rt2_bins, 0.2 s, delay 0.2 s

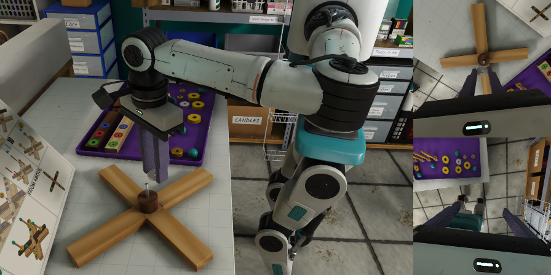R 277 -128 347, 0 0 -100, 0 -100 0, 128. L 342 523 119, 0 -1 -100, 89 -46 0, 32. Base. Camera 102 991 568, 22 -79 -57, -95 -29 3

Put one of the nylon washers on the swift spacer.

0 128 128 128 128 128 128 0 128 128 128 128 128 128 254 128 128 128
